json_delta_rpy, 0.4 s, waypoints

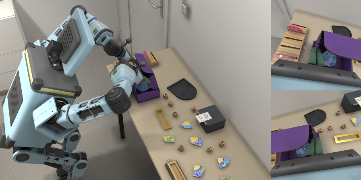R 608 -93 157, 68 0 -73, 1 -100 1, 2. L 602 101 150, 68 0 -74, 1 -100 1, 2. Base. Camera 138 -1341 1455, 21 67 -72, 94 -34 -4

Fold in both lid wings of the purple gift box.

{"right": {"position": {"x": -29.4, "y": 0.4, "z": -40.3}, "rotation": {"roll": 0.6, "pitch": -20.5, "yaw": -0.2}, "grip": 0.04}, "left": {"position": {"x": -28.5, "y": 1.7, "z": -44.4}, "rotation": {"roll": 0.3, "pitch": -19.6, "yaw": 1.1}, "grip": 0.04}}
